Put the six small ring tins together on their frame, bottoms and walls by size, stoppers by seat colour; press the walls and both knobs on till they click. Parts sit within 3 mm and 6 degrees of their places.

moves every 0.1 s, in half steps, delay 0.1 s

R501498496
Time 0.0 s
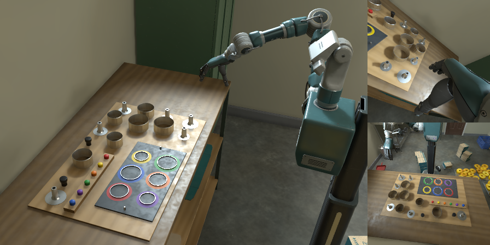C534 R543721648499600500406499535096t515488623i521606624m504606625r487607622l472604602e646651650

B503502501
B510509502
R499500497 B519518504
B529526506
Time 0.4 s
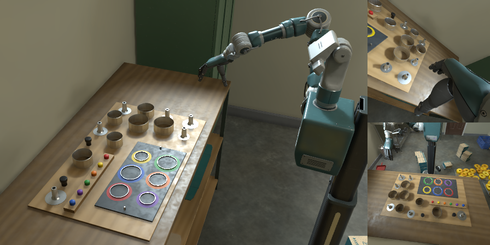C534 R541721647499600500406499535096t515488623i521606624m504606625r487607622l472604602e644651650

B537533509
B542538510
B545541510
B546542510
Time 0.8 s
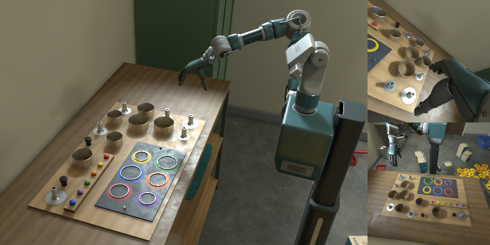C534 R516721636500600500405500532096t515488623i521606624m504606625r487607622l472604602e622651642

B546542510
B543540510
B539535509
B532529508
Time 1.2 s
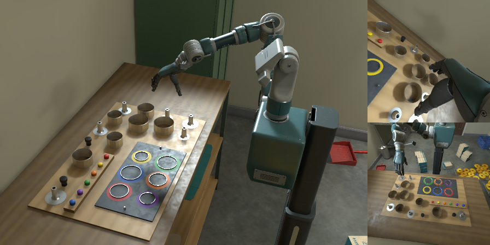C534 R486721620500600500404500529096t515488623i521606624m504606625r487607622l472604602e589651629

B524522506
B515513503
B506505501
hold
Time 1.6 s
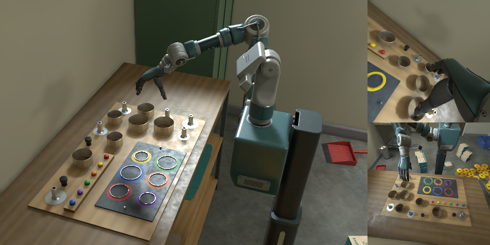C534 R475721615500600500404500528096t515488623i521606624m504606625r487607622l472604602e579652625

hold
hold
hold
hold
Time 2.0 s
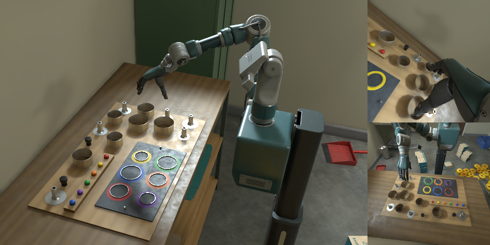C534 R477721615499600500404499528096t515488623i521606624m504606625r487607622l472604602e579652625

hold
hold
hold
hold
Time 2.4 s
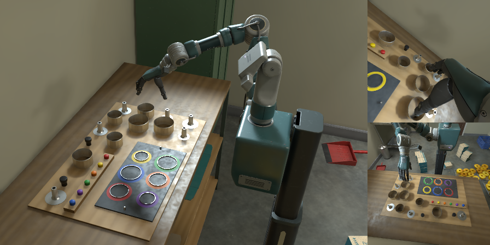C534 R476721615500600500404500528096t515488623i521606624m504606625r487607622l472604602e578651625

Ri501500500r500492501l500499501
Ri502500500m501500500r500462496l502480507
Rm502500500r502437471l505448498
Ri502500500m502500500r502447450l507438471
Rr502474452l505459452
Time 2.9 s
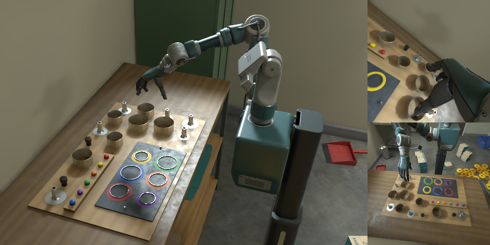C534 R476721615500600500404500528096t515488623i523605624m505606625r487565615l474579609e578651625

Rr501496473l502487464
Rl500500483
Rr500501497
R504504508500502500500t500505501i500492501m500494500r500500499l501501497
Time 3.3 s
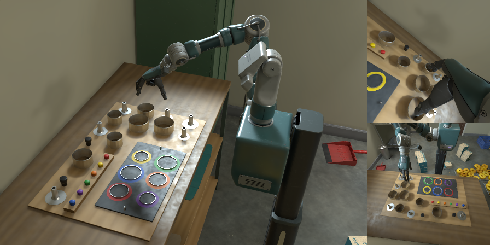C534 R476721615500600500404500528096t515488623i524605624m506606625r490540567l478538563e578651625

R511512525500508500500t500511501i500486501m500489500
R521522547500514500500t500511501i500486500m500488500
R529532566500518500500t500513500i500489500m500488500l500500499
R533542580500520500500t500512500i500488500m500488500
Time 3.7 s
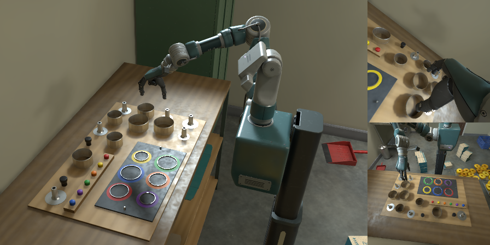C534 R478724621500600500406500533082t515498624i524592625m506596625r490540566l479539560e581654626

R532548584500522500500t500512500i500487500m500488500
R531552581502522501500t500513500i500488500m500488500
R532554577503522499500t500511500i500495500m500488500
R531562573501520498500t500508500i500496500m500495500
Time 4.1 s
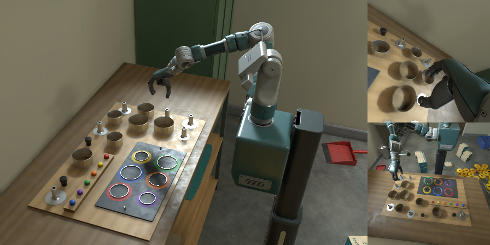C534 R485734639499600500412500548052t515512624i524577625m506581625r490540566l479539559e586662630

R529568568500518500500t500502500m500496500
R524572556502516501500t500499500i500499500m500499500
R519572540502512501500t501511498i499494499m500492498r500500498l500500499
R511562525502506501500t500502500i499500500m500499500r500501500l501500500
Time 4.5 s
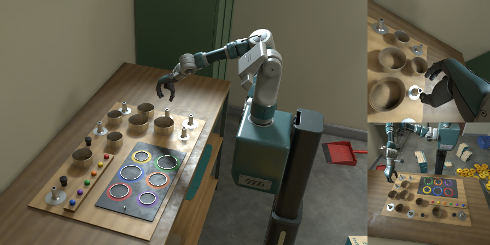C534 R490749655500600500420500560040t515518624i524573625m506574625r490540566l479539559e588670633

R506548513502504501500t500509498i500496499m500496499r500500499
R504530501t499496501i501503501m500503501r500500501l500500501
R503512497
hold
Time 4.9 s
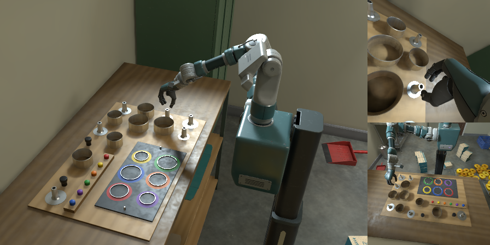C534 R492760658500600500422500562030t515525623i524570625m506570625r490540566l479539559e586675635

Ri500501500
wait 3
R501496496
R502496494
hold
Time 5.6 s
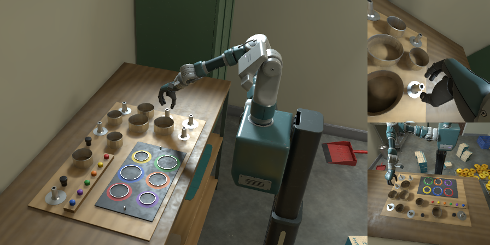C534 R492760658500600500422499562038t515521625i524573626m506573625r490540566l478539560e586675635

hold
hold
R501520498t500506500i500494500m500495500
R500538500
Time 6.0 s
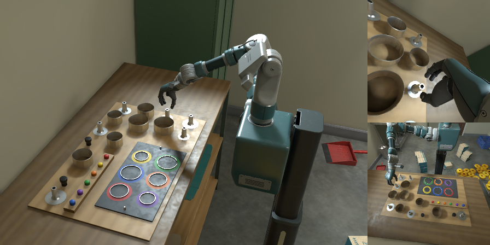C534 R492760658499600500422499562037t515521625i524573626m506573625r490540566l478539560e586675635

R502542501t500506500i500494500m500495500
R501532498t500505500i500494500m500495500
R503518497500500500500t500505500i500494500m500495500
Rt500505500i500494500m500495500
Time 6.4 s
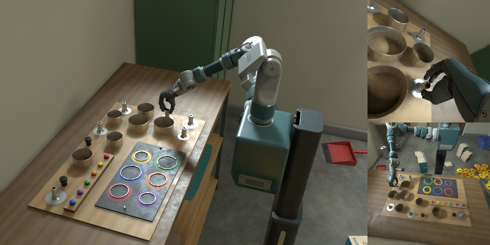C534 R491769658500600500422500562022t515528625i524565626m506566625r490540566l478539560e583678636

Rt500505500i500493500m500495500
Rt500505500i500493500m500495500
Rt500500499i499499499m500495500
Rm500495500
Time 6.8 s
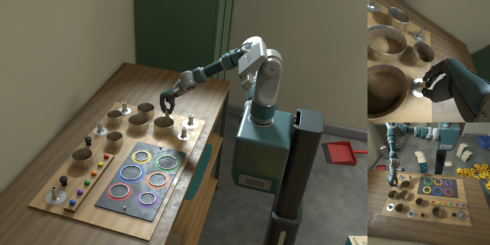C534 R492769658500600500422500562014t514531625i525560627m506560626r490540566l478539560e583678636

Rt501506498i499494498m500499499
R501494498t501512498i499491499m500499499r500500498l501500498
R501476496t501514497i499491498m500498498r500500497l501500497
R499454496t501511498i499492498m500498499
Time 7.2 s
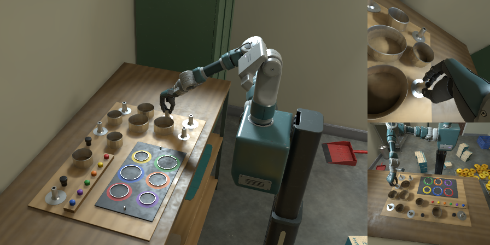C534 R492767659500600500422500562012t514532625i525559627m506558625r490540565l479539558e583678636

R499434489t502511497i498491497m500497498r500500497l501500497
R495426475t503512497r500500497
R484450445l500500498
R474482412r500500497l500500498
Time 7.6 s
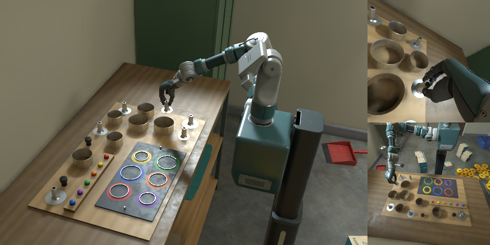C534 R491755655499600500422499562011t513533625i525559627m506558625r490540561l479539555e586673635

R468498397l500500498
R468500395t504513497i498490497m500497499r500501497l500501498
R470498396t504514496m500496499l500501498
R470498396t504515495i497489496r500501498
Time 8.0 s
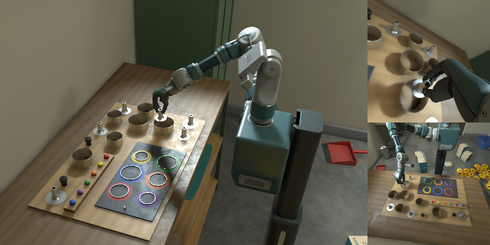C534 R484754634500600500422500562011t514533625i525559627m506558625r490540558l479540553e577667633

R468498395i497488496m500496498r500501498l500501499
R468498397l500501499
R470498398r499501499e424484474
R470500398
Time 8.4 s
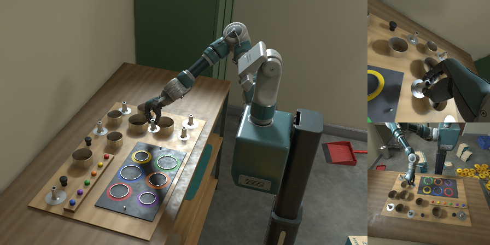C534 R477754611500600501422499562010t514533624i525560627m506558624r490541556l478541551e561661628

R470504398
R469508400r500502499l500501500e419504466
R474518412e428526477
R481528429e436528477
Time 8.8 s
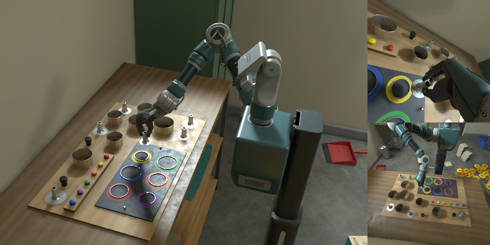C534 R470756590500600500422500562010t514533624i525560627m506558624r490543556l478542551e543659620

R489534457
R496534480t504512497m500497499
R500520494t503510497i497489496m500498499
R503506499
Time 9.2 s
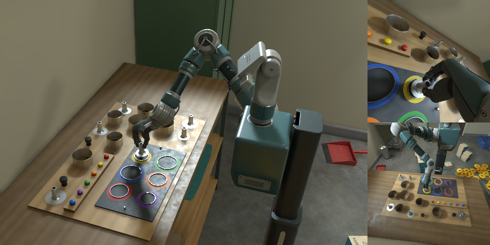C534 R467763582500600500422500562011t514533625i525560627m506557624r490543555l478542551e532664616

Rt503511497m500499500
Ri498490497
R501500498499500502500
R502508501495500509500
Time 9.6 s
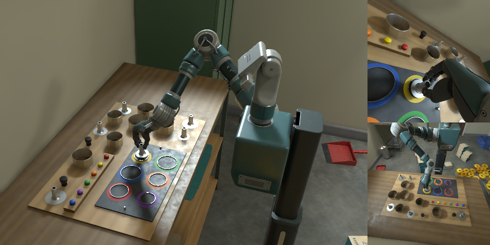C534 R468763582499600500422500562011t514532625i525559627m506558625r490543555l478542551e531665616

R504516501491500514500
R504516501493500510500
R502514501
R501510498
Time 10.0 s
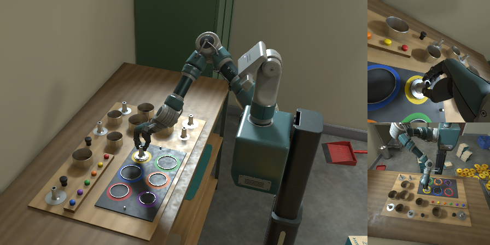C534 R468766583492600495422497562011t514533625i525559627m506558625r490543555l478542551e534668619

R499508497
hold
hold
R503500499
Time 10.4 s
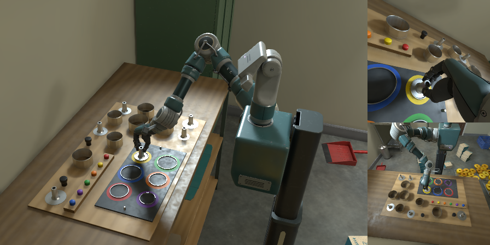C534 R467768582492600495422497562011t514532625i525559627m506558625r490543555l478542551e533670619

hold
Rt503509498i498492498
R501502496t501503499i499497499m500499500
R501504496t500499500i500501500m500501500
Rt500499500i500501500m500502500
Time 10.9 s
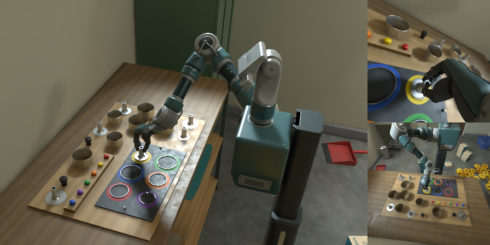C534 R467768582492600495422497562012t514532625i525560627m506558625r490543555l478542551e533670619

Rt500498500i500502500m500503500
Rt500498500i500502500m500503500
Rt500495500i499506499m500505500r500499501l500499501
Rt501491500i499511499m500510501r500499502l500500503
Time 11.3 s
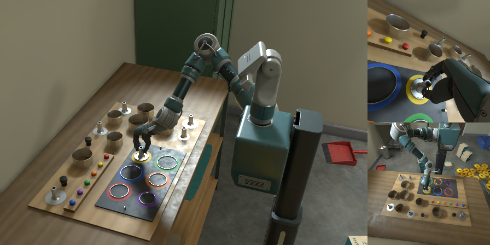C534 R467768582493600495422497562017t514529625i525562627m506561625r490543556l478542551e532670619

R503496499t501491500i499511499m500511501r500498506l500499504
R506478502m500508500r500499504l501498506
R512460510502502501500t500498500r500499506l501497504
R531456535503508499500i500500499r500499505l501500502
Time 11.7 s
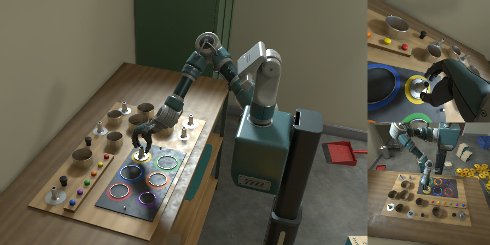C534 R468765583492600495422497562038t515520625i524574626m506572625r490541561l478540557e534669619

R553466559501512498500i500499500m500501500l500500502e581490541
R564478575501514498500e598506548
R569490581501516496500r500500501
R569496581501516496500l501499501
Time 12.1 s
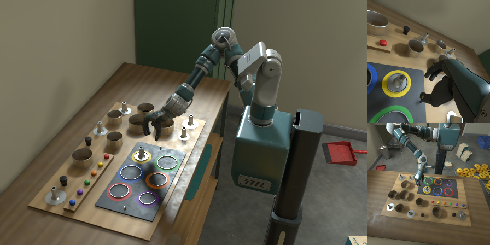C534 R479759597493600497428497569038t515520625i524573626m506573625r490540565l478540559e550666627

R569498579501516496500
R569498579503516497500
R566498576503514497500e616558524
R551500558501510496500
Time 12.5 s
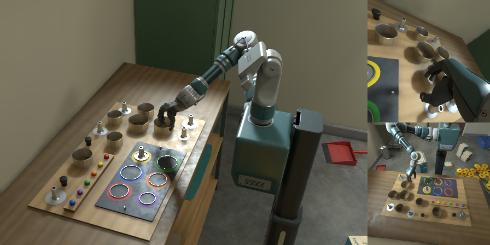C534 R494759615495600498437498577038t515520625i524573626m506573625r490540566l479539560e573672634

R534500538501508496500
R524500529503508499500
R525498527503506499500
R527498527503506499500
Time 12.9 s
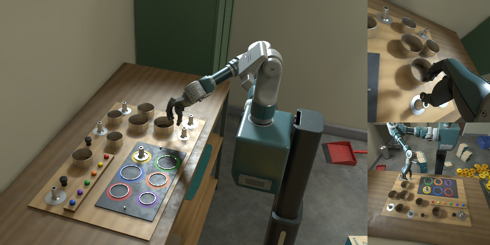C534 R502759625497600499441499581038t515520625i524573626m506573625r490540566l479539560e589683637

R530500533501506498500e571686481
R537502543501508498500
R551504556501512498500
R553502559503512497500
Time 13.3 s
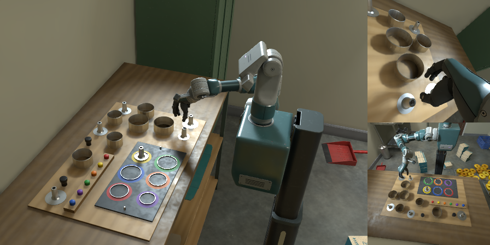C534 R509759634498600499446500584038t515520625i524573626m506573625r490540566l479539560e603715633

R555506559503512497500
R545510550503510499500
R534514538501508498500
R519510521501506498500
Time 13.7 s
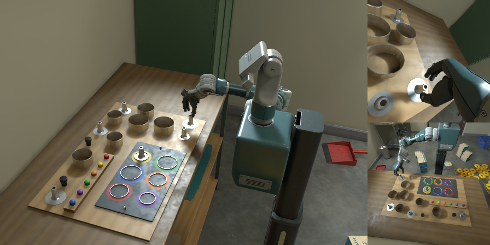C534 R519761646499600500453500588038t515520625i524573626m506573625r490540566l479539560e613728625

hold
hold
hold
hold
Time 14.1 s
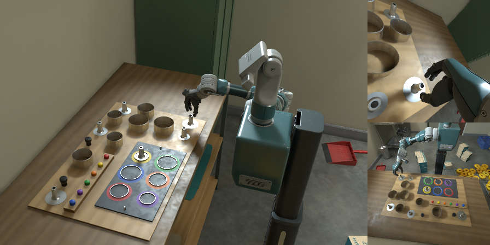C534 R520762648500600500454500589038t515520625i524573626m506573625r490540566l479539560e615729624

hold
R499500497
hold
R499498497
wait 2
R501516496t500505500i500495500m500496500
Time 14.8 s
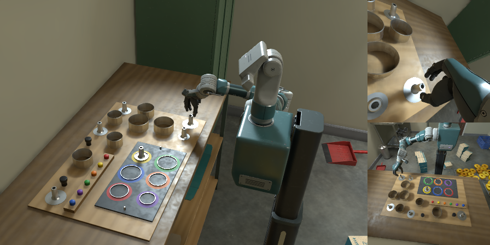C534 R520762647500600500454500589038t515520625i524573626m506573625r490540566l479539560e614729624

R501532496t500506500i500493500m500495500
R501534496t500506500i500493500m500495500
R501526498t500506500i500493500m500495500
R499516497t500505500i500493500m500495500
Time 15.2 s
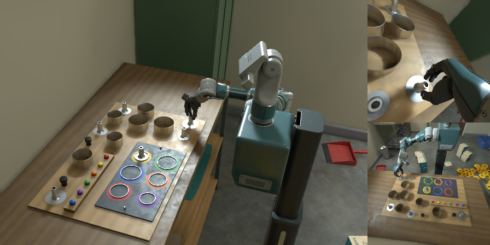C534 R520769647500600500454500589024t515527625i524565626m506567625r490540566l479539560e615730623

Rt500505500i500493500m500495500
Rt500506500i500493500m500495500
Rt500501499i499498499m500495500
Rm500495500
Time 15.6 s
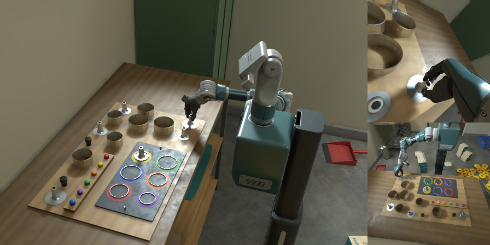C534 R520770647500600500454500589015t515531625i525560627m506562625r490540566l479539560e615730623

Ri499499499m500495500
Rm500497500
R501496496t501507499i500497499m500499499l500500499
R501478496t501511497i499494498m500498498r500500497l500500498
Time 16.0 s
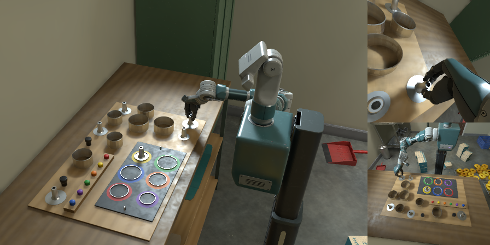C534 R520770647500600500454500589015t515529624i524560626m506558626r490540566l479539560e615730623

R499456496l501500497
R493436481i499494498m500497498r500500497
R482426463t501509498r500500497l501501497
R469442438r500500497
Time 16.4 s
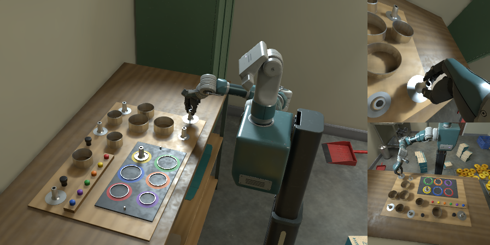C534 R519759645499600500454500589012t515532624i524560626m506558625r490540563l479539557e614728625

R461468418r500500497l500500498
R465486419r500500497l500500498
R471494432500498500500t501511497i499493498m499496499l500500498
R475498440t502513496i498492497m499495498r500501498l500501498
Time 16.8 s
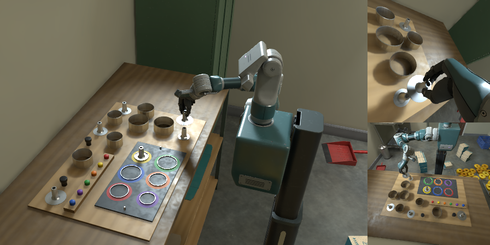C534 R512753629500600501454499589012t515531624i524559625m506558624r490540559l479539554e604713633

R475498433500500500500r500501498e422340515
R472498424l500501499e401354502
R467500412t502512497r499501499l500501499e384388488
R467498406e379412478
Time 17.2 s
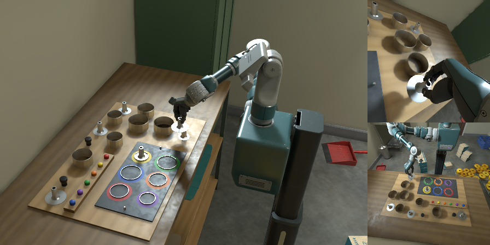C534 R506753615500600501454499589011t515532624i524560625m506557624r490541557l479541552e586681636

R468498402e378434469
R471498399m500496499r500501499l500501499e377452459
R473502399
R475510400e384488450
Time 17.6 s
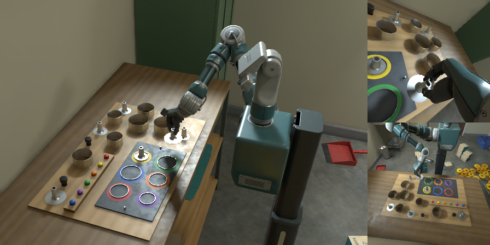C534 R499753593500600501454499589012t515532624i524560625m506557625r490542556l478542551e557665629

R479520409e395508454
R482532425e409518456
R490538446
R496538472t501510497i499492498m500497499r500501500
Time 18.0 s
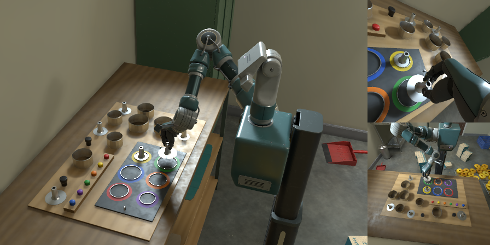C534 R495759575500600501454499589012t515532624i524560625m506557625r490542556l478542551e533664617

R499530489t501509498i499493498m500498499
Rt501508498
hold
hold
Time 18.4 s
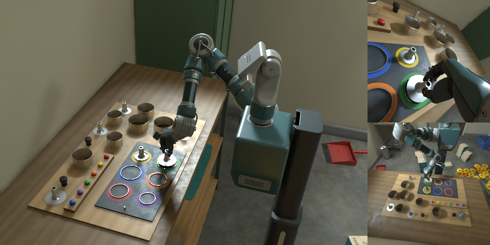C534 R494764573500600501454499589012t514532624i524559626m506557625r490543556l478542551e526668613

R501500498
R503504499
R504510499
R504514499e498518506
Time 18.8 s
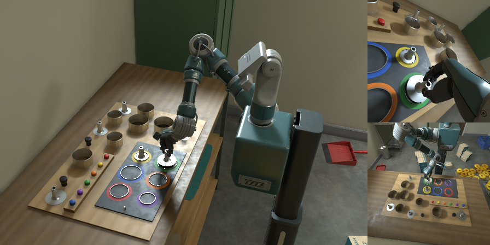C534 R495765573500600501454499589012t514532624i524559626m506557625r490543556l478542551e526668613

R503514499e498522508
R503512499
R503510499499500502500
hold
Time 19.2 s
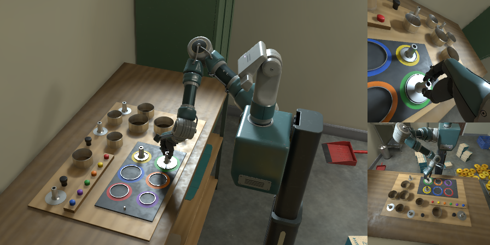C534 R495768574500600500454499589012t514532624i524559626m506557625r490543556l478542551e525671614

R501502498
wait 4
R503500497
hold
hold
R503502499t501507498i499494498m500499499
